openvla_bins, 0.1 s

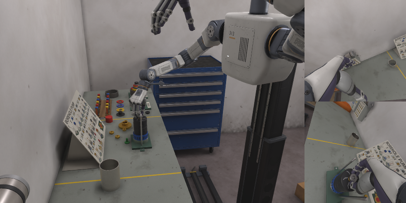R -67 71 1415, 1 92 39, -52 34 -78, 19, tips 15 29 124, 24 63 126, 6 64 125, -10 40 59, -21 40 54. L 61 -210 736, 1 92 39, 93 -15 34, 96, tips 15 12 123, 21 -106 124, 4 -106 125, -13 -107 122, -28 -104 102. Base. Camera 1589, -1 -92 -39

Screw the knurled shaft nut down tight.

128 128 128 128 162 142 12 128 128 128 128 128 128 128 128 128 128 129 127 128 129 127 128 128 128 128 128 128 255 128 128 128 128 128 128 128 128 128 128 128 128 128 128 128 128 128 128
